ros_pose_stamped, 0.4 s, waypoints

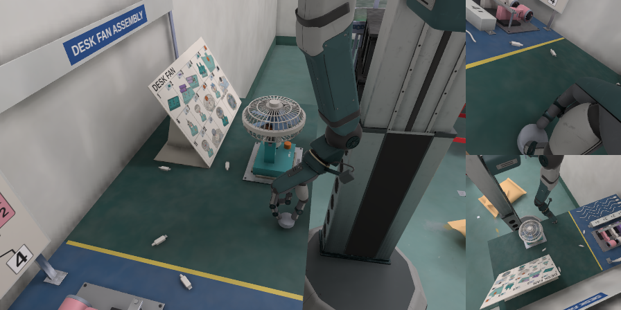R 250 -322 35, 26 3 -97, 13 -99 0, 11, tips 16 29 123, 16 65 124, 7 43 66. Base. Camera 728 -350 608, -76 -16 -63, -17 98 -4
pose: {position: {x: 0.2499, y: -0.3219, z: 0.0352}, orientation: {x: -0.989, y: -0.064, z: -0.130, w: 0.008}}
gripper: {position: 0.0106}
thumb: {thumb_x: 0.0159, thumb_y: 0.0287, thumb_z: 0.1235}
index: {index_x: 0.0156, index_y: 0.0651, index_z: 0.1240}
middle: {middle_x: 0.0067, middle_y: 0.0434, middle_z: 0.0665}
base: {forward: 0.0000, left: 0.0000, turn_left: 0.000}

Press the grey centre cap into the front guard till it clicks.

pose: {position: {x: 0.2499, y: -0.3222, z: 0.0533}, orientation: {x: -0.989, y: -0.064, z: -0.131, w: 0.007}}
gripper: {position: 0.0000}
thumb: {thumb_x: 0.0167, thumb_y: 0.0425, thumb_z: 0.1196}
index: {index_x: 0.0179, index_y: 0.0517, index_z: 0.1204}
middle: {middle_x: 0.0067, middle_y: 0.0444, middle_z: 0.0635}
base: {forward: 0.0000, left: 0.0000, turn_left: 0.001}
